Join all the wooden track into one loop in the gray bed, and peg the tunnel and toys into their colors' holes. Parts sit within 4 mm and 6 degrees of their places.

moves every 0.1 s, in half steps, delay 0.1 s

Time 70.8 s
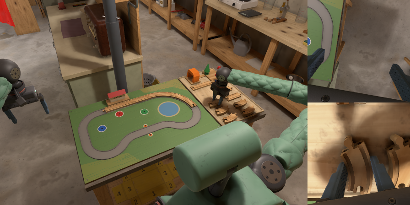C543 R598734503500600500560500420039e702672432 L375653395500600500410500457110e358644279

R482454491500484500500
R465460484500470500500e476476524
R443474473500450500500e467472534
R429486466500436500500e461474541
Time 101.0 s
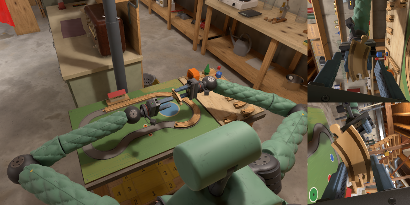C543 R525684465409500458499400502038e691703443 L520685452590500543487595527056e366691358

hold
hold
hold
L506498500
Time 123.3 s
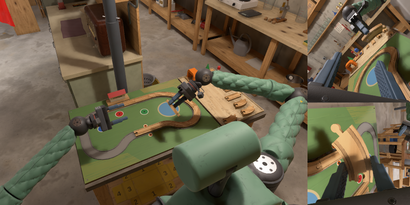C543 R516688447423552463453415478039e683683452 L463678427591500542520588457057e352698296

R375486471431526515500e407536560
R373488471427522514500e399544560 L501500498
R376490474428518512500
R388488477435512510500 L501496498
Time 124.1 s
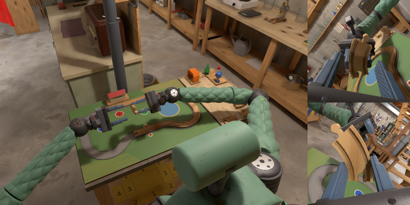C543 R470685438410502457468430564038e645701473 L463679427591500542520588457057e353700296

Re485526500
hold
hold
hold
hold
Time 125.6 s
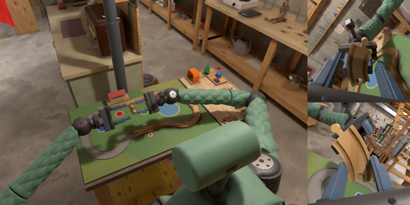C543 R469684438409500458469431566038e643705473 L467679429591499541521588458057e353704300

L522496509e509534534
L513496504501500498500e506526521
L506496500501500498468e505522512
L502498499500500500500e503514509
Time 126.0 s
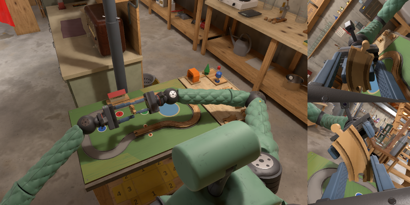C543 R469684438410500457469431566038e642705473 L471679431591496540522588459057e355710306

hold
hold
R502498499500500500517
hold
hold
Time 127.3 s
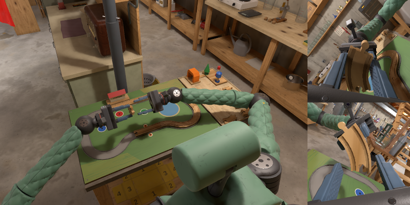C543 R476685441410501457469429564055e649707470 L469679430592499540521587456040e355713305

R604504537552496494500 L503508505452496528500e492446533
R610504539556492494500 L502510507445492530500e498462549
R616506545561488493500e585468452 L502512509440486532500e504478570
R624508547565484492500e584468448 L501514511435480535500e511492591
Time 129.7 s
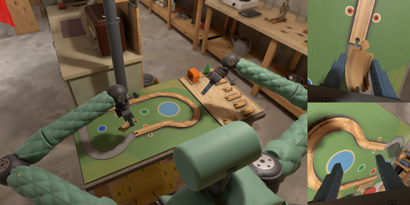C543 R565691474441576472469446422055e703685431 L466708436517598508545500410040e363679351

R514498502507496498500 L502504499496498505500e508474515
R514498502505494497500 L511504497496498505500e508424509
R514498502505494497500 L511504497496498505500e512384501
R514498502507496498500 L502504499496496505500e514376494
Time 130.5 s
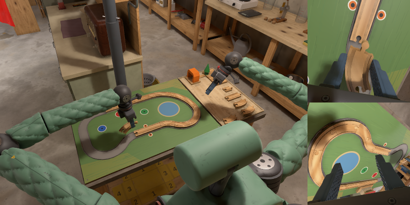C543 R572692476446580474474455415055e705684429 L466712437510599504550499414040e368644350

R555516520519480493500 L498522499495492511500e577364523
R555516520519480491500 L496524499495490511500e584376527
R576530526525470486500 L494534498498492508500e573412530
R608546538534456483500 L494550498499496504500e560444536
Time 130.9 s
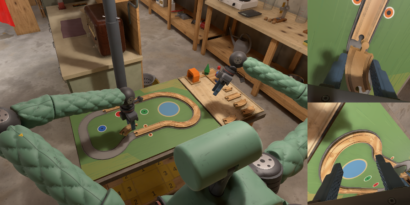C543 R583696481454586478485468406055e708683424 L466718437502600500556499417040e383615352

R626558546537448480500 L497556497e546470541
R635562550535444475500 L499550496e538484540
R633560550531442472500 L501534498e526494533
R633560550529440471500 L501520498
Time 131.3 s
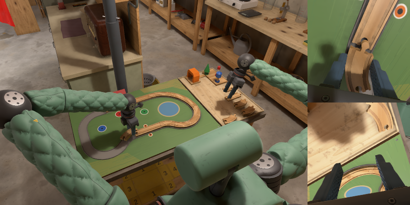C543 R608708490473596487517492402055e715680414 L465729437500600500558499418040e393605357

R621560544522446473500 L499508498
R596556535518456476500
R566552524511470483500
R536546513507484490500
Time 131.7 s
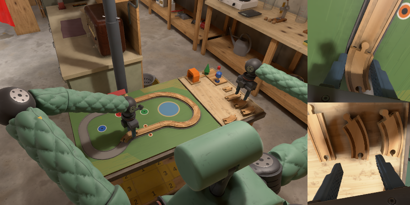C543 R634721500495600497553500415055e719678406 L465732437500600500558500418040e395605359

R513530504504494495500
R504516499
R499504498
hold
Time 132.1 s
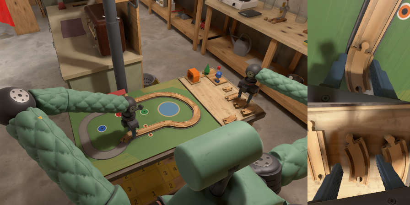C543 R639729502500600500560500420055e720677404 L465732437500600500558499418040e395605359

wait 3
L499498498
R497494497 L495498494
R495494496
L497498497
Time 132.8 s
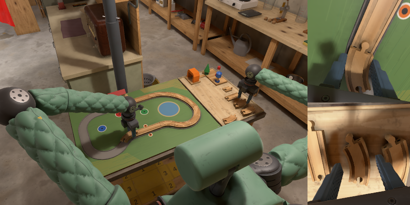C543 R639729502500600500560500420055e720677404 L465732437500600500558499418040e394605359

hold
hold
L500500500501498502500e524486518
L499502502501496502500e537474521
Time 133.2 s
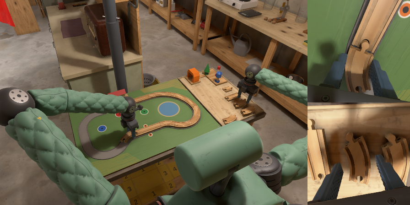C543 R639729501500600500560500420055e720677404 L465732437500600500558500418040e394606359

L501502502e529482521
L500504500e512500516
L497508497e508506517
L497512497e508506517
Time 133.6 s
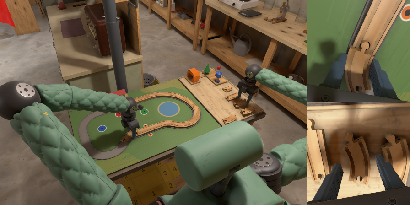C543 R639729501500600500560500420055e720677405 L465733438500600500559500419040e399601361

L499516498e512504522
L499518498e516502523
L501524498e517504526
L501530498e515506527
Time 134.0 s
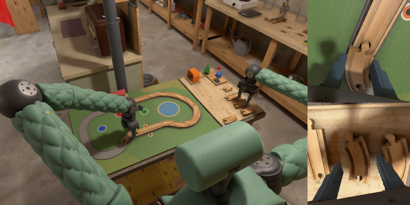C543 R639729501500600500560500420055e720677405 L465733437499600500559501419040e401600362

hold
L499524496
hold
hold
L499514496
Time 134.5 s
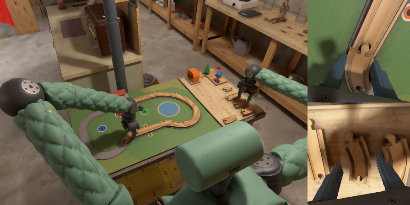C543 R639729501500600500560500420055e719678405 L465734438499600500559500419040e402599363

L499504496
L499498496498500506500
L499492496494500513500
L499490496491502516500
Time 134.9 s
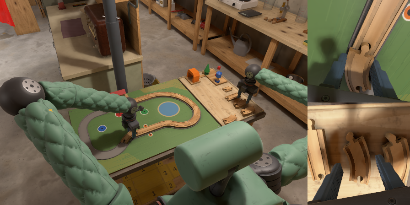C543 R639729502500600500560500420055e720678405 L465734438497600499559501419040e403599363

L501492498492502514500
L499496498495502509500
hold
L499500498
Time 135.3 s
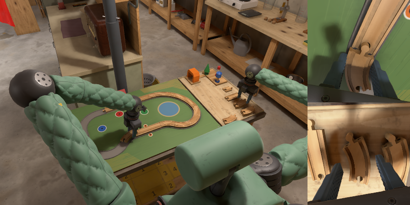C543 R639729502500600500560500420055e720677405 L465733437488599494558502418040e410595367

hold
hold
hold
L495500496
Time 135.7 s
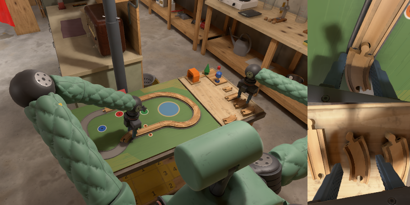C543 R639729501500600500560500420055e720677405 L465734437488599494557502418040e410595367

L490502497499498502500
L492502498e511502514
L497504497e513502514
L499508498e510504515
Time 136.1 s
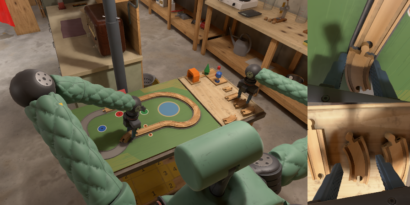C543 R639729501500600500560500420055e720677404 L464734437487599494558502419040e411595367

L499512498500500500500e509506519
L499516498e512508522
L499518498e514508523
L499518498
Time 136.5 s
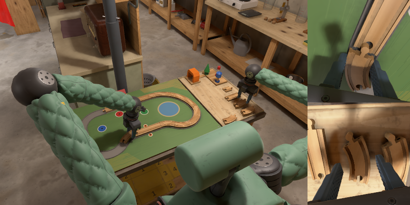C543 R639729501500600500560500420055e720677405 L464734437487599494558502419040e412594368

hold
L499518498
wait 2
L499512498
L499506498
L499500496498500501500
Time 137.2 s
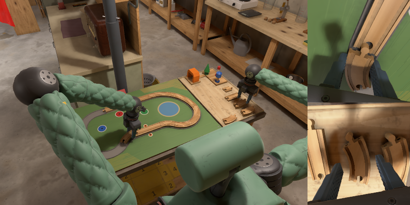C543 R639729501500600500560500420055e719678405 L464735437487599493558502419040e413594368

L499494496494500507500
L499492496493500508500
L501492496493500508500
hold
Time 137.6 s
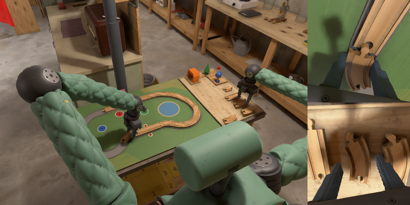C543 R639729502500600500560500420055e720678405 L464734437484598490558501419040e416593370

hold
L499500498
hold
hold
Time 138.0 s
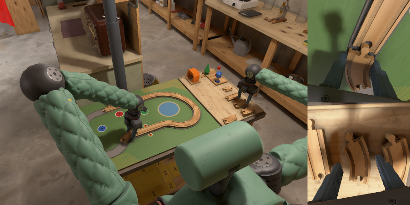C543 R639729501500600500560500420055e720678405 L464734437482598488558501419040e417593371

hold
L501494498498502499500
L503492497
L503492497498504501500
L503494497498504501500
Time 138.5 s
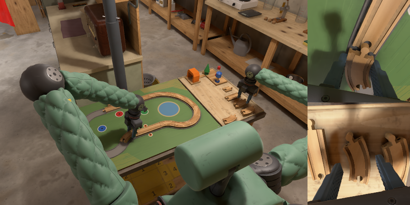C543 R639729501500600500560500420055e720678404 L464733437482597487557500418040e417593371

L503500497
L501506498
L499510498
L499512498
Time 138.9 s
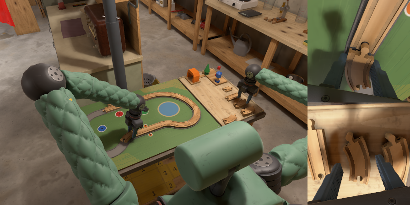C543 R639729501500600500560500420055e720678405 L465734437481597486556499417040e417593372

hold
hold
hold
R501508498
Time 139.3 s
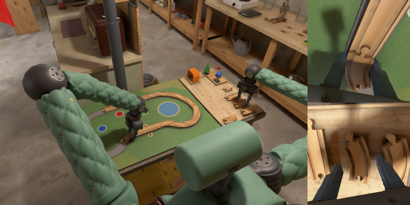C543 R639729501500600500560500420055e720678405 L465736437481597486556499417040e418594373

R502522499
R502528499 L501504498
R501524498 L501508498
R498514499 L499506498
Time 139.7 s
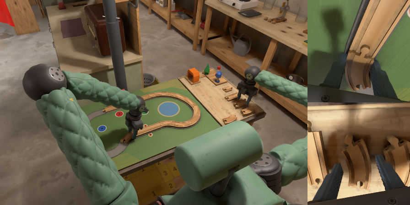C543 R639733502500600500560500420055e720678404 L465736437481597486556499417040e418594373

R499504498500500500469 L499504498500500500515
R499498498
hold
hold
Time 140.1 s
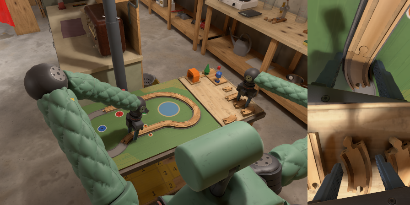C543 R639736501500600500560500420047e720678404 L465736436480597487556500417054e418594373

hold
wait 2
R499492498 L496500499
R499484498 L496490499
R497464497 L498466499e502490492
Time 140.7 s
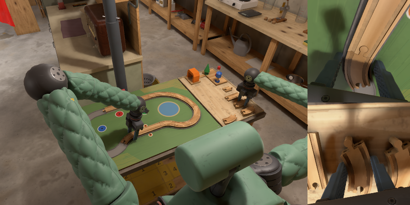C543 R639736502500600500560500420039e720678405 L465736437481597487556500417055e418595373

R490446493 L499440498e500478477
R470436481500498500500 L497422495501502498500e494476465
R444432471500496500500 L490416491501506498500
R412428459500496500500 L467416484499516496500
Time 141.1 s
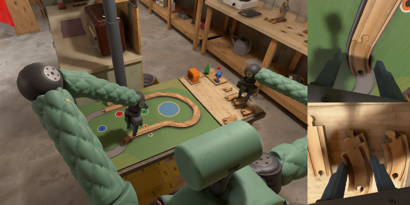C543 R636726500500600500560500420039e719678405 L465726437481597487556499417055e417590367

R390432449500494500500 L443418473496528493500
R377434443500494500500 L416416461495544490500e413512397
R376442440500494500500 L398416451495554488500e404524380
R374460440500494500500e441522587 L389414446496560486500e401538369
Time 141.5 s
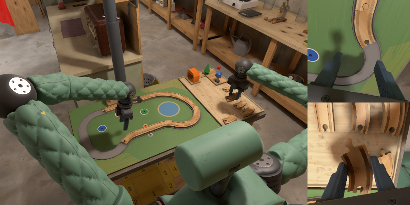C543 R614712491500600500563500422039e713682417 L453708432483598488537495407055e403588347

R376480440498494499500 L385416445496562486500e407550370
R378490441498494501500 L387418446497562489500e419558378
R375498442498494501500 L387414446497564489500e427564379
R377498443500494500500 L387416446497564491500e440566391
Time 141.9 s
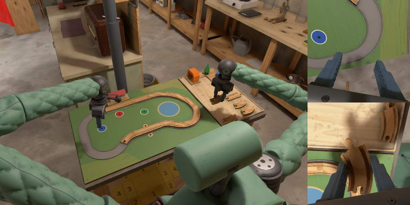C543 R588707478500600500566500425039e700686435 L429690421489599492492492401055e382598316

R376498440500494500500 L383414445498564491500e449568397
R378496441499494502500 L385416445500564492500e458568408
R380498442499494502500 L390418449500562492500e459578427
R378498441500494500500 L390418449500562492500e449606447
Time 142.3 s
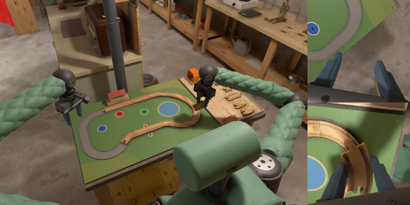C543 R561707467500600500569500428039e680690454 L405673410494600496447493415055e370613291

R379498444500494500500 L392422449502560492500e459594461
R375498442499494502500 L403432455502554494500
R380498442499494502500 L427446464503542497500
R382496442499494502500 L457464477502528499500
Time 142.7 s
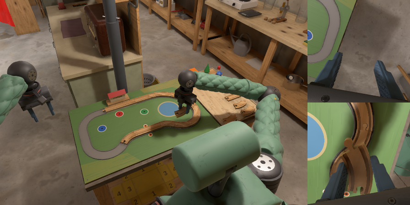C543 R534707455500600500573500431039e652693471 L381657399499600499416499445055e362632279

R385496443500494500500e360484542 L481484488500514500500
R387498446500494500500e376436532 L495494496
R385496445499494502500e387394523 Le502492509
R383496443499494502500e383410516
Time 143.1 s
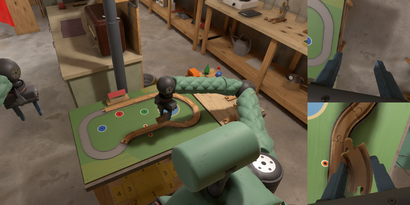C543 R509707443501600500576499435039e623687480 L375653396501600500410500457055e361636276

R380494442501494502500e362452509
R377506443499494502500e353490503
R377508445499494502500
R381520444499494502500
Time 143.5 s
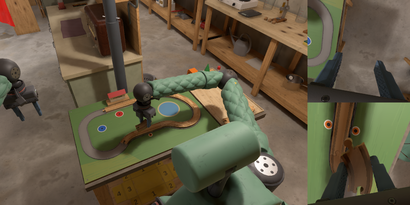C543 R482707431501600500579499438039e594674483 L374653396500600500410500457055e362634276

R385532443499494502500
R401544452499496502500
R423554463501496502500e416530481
R452558478e446532486
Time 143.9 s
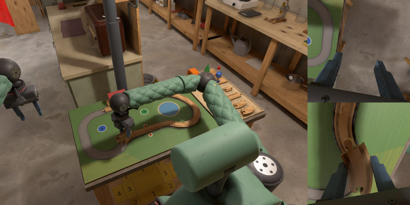C543 R458714420501600500581499441039e567676479 L374653396500600500410500457055e362634276

R478558491e476536495
R494552498
R502546501
R502532499
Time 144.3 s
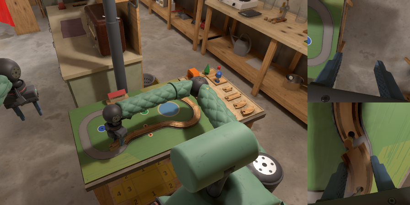C543 R450727417500600500582500442039e560682478 L375653396500600500410500457055e362634276

R502516499
R502506499
hold
hold
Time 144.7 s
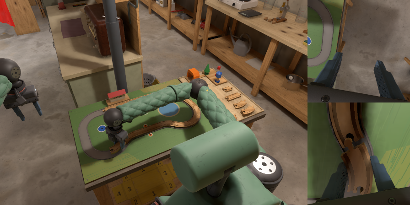C543 R450732417500600500582500442039e560685478 L374653396500600500410500457055e362634276

hold
hold
L504496499
R506498502 L506496500
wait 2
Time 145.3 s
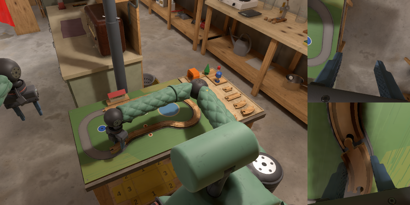C543 R451732417500600500582500442039e560686478 L375653396500600500410500457055e362634276

L504496499
hold
hold
R504498499498498501500
R507500498
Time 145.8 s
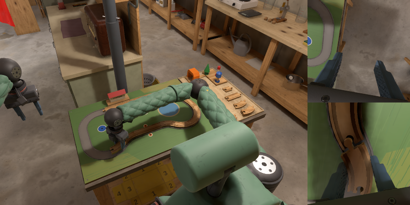C543 R451732417500600500582500442039e560686478 L375653396500600500410500457055e362634276

R505502497
R502502499
R502504499
R502506499 L502496499
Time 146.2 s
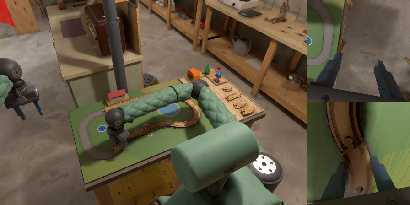C543 R451733417500600499582500443039e561687478 L375653396500600500410500457055e362634276

R502508499
R502510501
R502512501
R502510501
